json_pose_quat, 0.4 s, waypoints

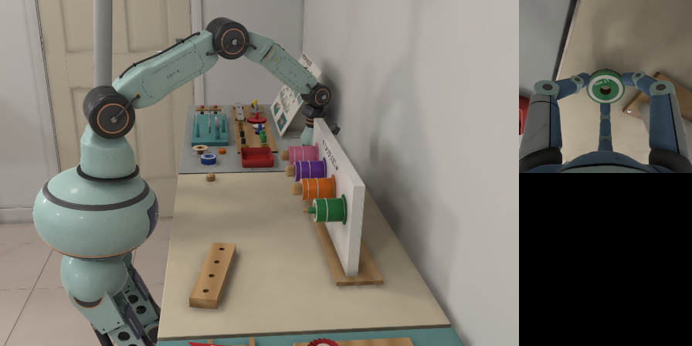R 583 214 39, 2 1 -100, -3 -100 -1, 51, tips 0 -33 146, 29 17 146, -29 17 146. Base. Camera 259 -1467 729, 8 92 -38, 100 -8 1
{"arm": {"position": [0.583, 0.214, 0.039], "rotation": [0.006, -1.000, 0.013, -0.011], "gripper": 0.051, "thumb": [0.000, -0.033, 0.146], "index": [0.029, 0.017, 0.146], "middle": [-0.029, 0.017, 0.146]}, "base": [0.000, 0.000, 0.000]}

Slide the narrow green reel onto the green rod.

{"arm": {"position": [0.621, 0.217, 0.152], "rotation": [0.072, -0.972, 0.152, -0.161], "gripper": 0.036, "thumb": [0.000, -0.023, 0.143], "index": [0.015, 0.009, 0.141], "middle": [-0.014, 0.008, 0.141]}}
